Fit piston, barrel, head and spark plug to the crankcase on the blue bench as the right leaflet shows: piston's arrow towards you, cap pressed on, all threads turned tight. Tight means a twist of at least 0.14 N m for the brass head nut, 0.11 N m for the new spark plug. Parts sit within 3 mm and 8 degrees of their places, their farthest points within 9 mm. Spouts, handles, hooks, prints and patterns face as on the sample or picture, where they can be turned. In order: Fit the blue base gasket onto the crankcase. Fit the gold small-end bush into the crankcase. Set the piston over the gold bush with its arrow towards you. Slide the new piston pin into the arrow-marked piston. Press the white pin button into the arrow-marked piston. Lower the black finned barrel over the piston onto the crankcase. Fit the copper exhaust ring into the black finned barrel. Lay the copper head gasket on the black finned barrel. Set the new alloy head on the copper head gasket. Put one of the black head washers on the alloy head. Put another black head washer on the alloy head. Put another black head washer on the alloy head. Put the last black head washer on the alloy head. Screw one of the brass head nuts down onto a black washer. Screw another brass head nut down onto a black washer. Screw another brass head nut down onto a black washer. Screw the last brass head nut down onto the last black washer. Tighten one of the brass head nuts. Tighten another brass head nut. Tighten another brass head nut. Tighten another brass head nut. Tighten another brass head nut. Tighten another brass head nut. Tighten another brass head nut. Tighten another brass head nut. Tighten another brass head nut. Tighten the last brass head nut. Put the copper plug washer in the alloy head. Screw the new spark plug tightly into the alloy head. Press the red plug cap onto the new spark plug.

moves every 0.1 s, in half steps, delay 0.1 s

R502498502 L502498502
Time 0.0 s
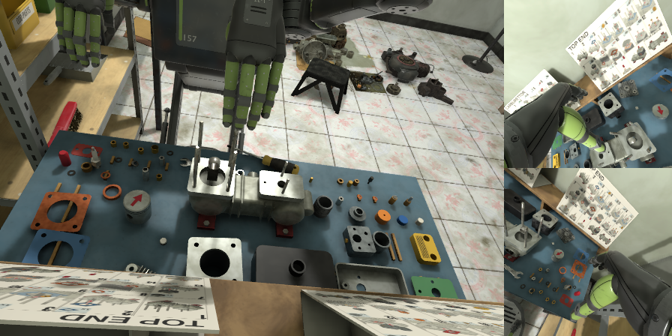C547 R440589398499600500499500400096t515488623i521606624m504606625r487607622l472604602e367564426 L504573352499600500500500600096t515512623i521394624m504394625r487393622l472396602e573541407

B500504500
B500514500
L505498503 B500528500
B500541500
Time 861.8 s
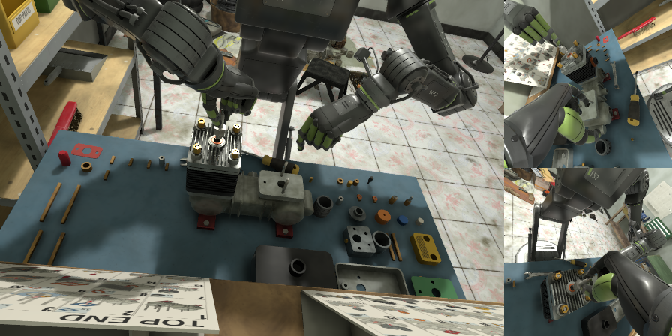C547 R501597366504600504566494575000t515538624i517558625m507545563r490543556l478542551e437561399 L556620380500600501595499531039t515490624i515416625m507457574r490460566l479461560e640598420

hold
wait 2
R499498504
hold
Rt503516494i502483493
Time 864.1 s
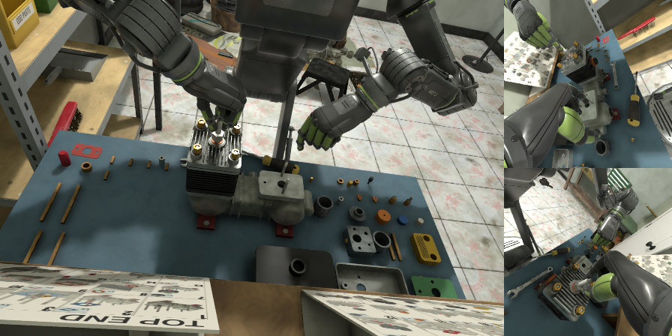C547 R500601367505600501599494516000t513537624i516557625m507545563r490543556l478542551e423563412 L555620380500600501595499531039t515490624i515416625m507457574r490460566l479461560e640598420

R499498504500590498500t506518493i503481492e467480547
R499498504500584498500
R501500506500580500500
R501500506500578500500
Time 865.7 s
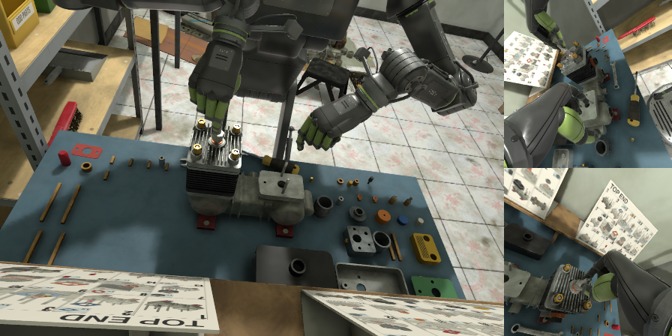C547 R499601367499600493479493403000t515538624i516558625m507545563r490543556l478542551e430564405 L555620380500600501595499531039t515490624i515416625m507457574r490460566l479461560e640598420

R500498502502462500500t499497500i499503500
R500500500502422502500t500495500i499504500
R498498500502402500500e432480579
R496496501502398500500t500496500m500500501r500500501l500500501
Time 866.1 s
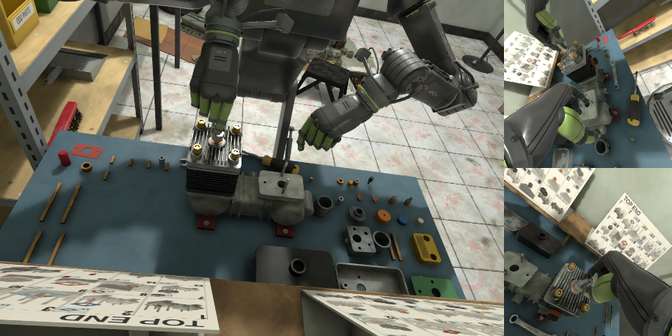C547 R500601367500600495508495400003t514535624i515562625m507545563r490543556l478542551e423563412 L556620380500600501595500531039t515490624i515416625m507457574r490460566l479461560e640598420

R498496498500406500500m500499505r500498504l501498503e465476548
R499496496500414498500t501498500m500499504r500499503l500499503
R501494496500418498500m500499507r500498506l501498505
R502494498500420498500m499500505r500500504l500500503
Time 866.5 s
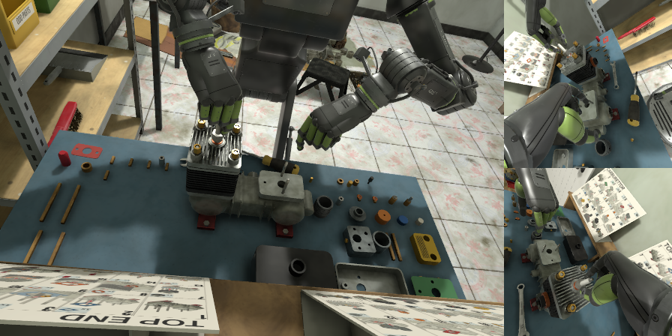C547 R500601367502600498576497436008t514531624i515564626m507544567r490542559l478540554e415558422 L555620380500600501595499531039t515490624i515416625m507457574r490460566l479461560e640598420

R502496500500418500500r500500504l500500503
R502498502500410502500m500500502r500500502l500500502
R504498501500402502500m500500502r500500502
R504498501498398502500m500500502l501500501
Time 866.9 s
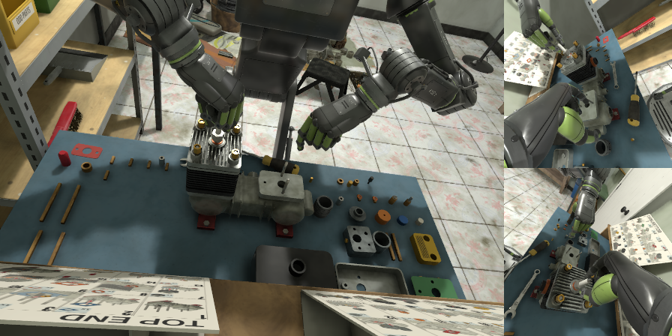C547 R500601367503600500600497495008t515531624i515564626m506543572r490541564l478540558e421561413 L555620380500600501595499531039t515490624i515416625m507457574r490460566l479461560e640598420

R505496503498398500500m500500502r500499501l501500501e562502433
R503496504498398502500r500499501
R503496504498398502500l500499501e573486437
R503498504498398502500
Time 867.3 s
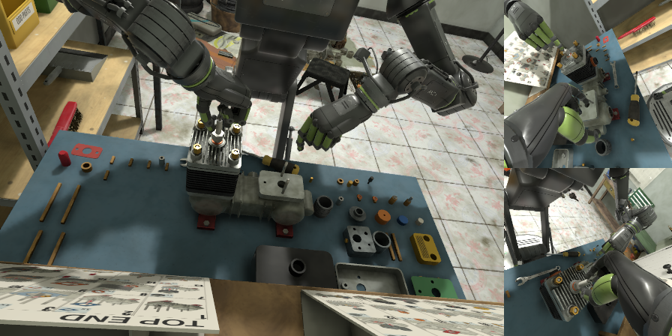C547 R500600367502600501575498567008t515531624i515564626m506543574r490540566l479540559e436560400 L555620380500600501595499531039t515490624i515416625m507457574r490460566l479461560e640598420

R501498504496398503500e573468449
R501498504496398503500e567440458 Le500498500
R498496502498404502500e563424467
R498498502498438502500e541448482
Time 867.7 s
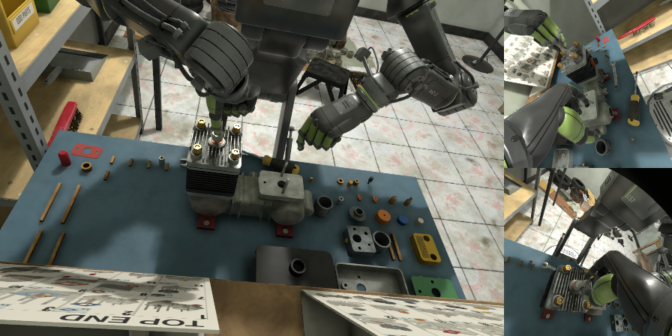C547 R501600367500600500508500600008t515531624i515564626m506543574r490540566l478539560e450549391 L556620380500600501595499531039t515490624i515416625m507457574r490460566l479461560e640598420

R498498502498476500500
hold
hold
hold
